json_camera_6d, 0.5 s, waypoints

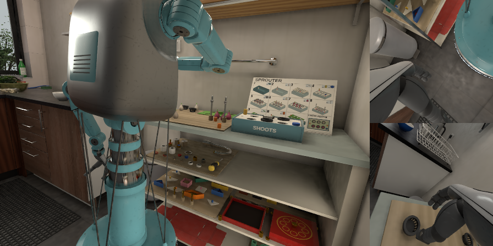R -134 -146 1143, -4 97 23, -47 -22 86, 61, tips 15 9 124, 23 85 125, 6 85 125. L -505 301 1090, -50 86 -12, -50 -40 -77, 96, tips 15 12 123, 21 -106 124, 4 -106 125. Base. Camera 1007, 4 -97 -23
{"right": {"position": [-0.134, -0.146, 1.143], "rotation": [-0.884, 0.069, -0.463, -0.466, -0.219, 0.857], "gripper": 0.061, "thumb": [0.015, 0.009, 0.124], "index": [0.023, 0.085, 0.125], "middle": [0.006, 0.085, 0.125]}, "left": {"position": [-0.505, 0.301, 1.090], "rotation": [0.708, 0.327, -0.626, -0.498, -0.398, -0.771], "gripper": 0.096, "thumb": [0.015, 0.012, 0.123], "index": [0.021, -0.106, 0.124], "middle": [0.004, -0.106, 0.125]}, "base": [0.000, 0.000, 0.000]}

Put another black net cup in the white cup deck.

{"right": {"position": [-0.136, -0.128, 1.148], "rotation": [-0.882, 0.069, -0.465, -0.468, -0.226, 0.854], "gripper": 0.061, "thumb": [0.015, 0.009, 0.124], "index": [0.023, 0.085, 0.125], "middle": [0.006, 0.085, 0.125]}, "left": {"position": [-0.505, 0.301, 1.090], "rotation": [0.708, 0.328, -0.626, -0.498, -0.398, -0.771], "gripper": 0.096, "thumb": [0.015, 0.012, 0.123], "index": [0.021, -0.106, 0.124], "middle": [0.004, -0.106, 0.125]}, "base": [0.000, 0.000, 0.000]}
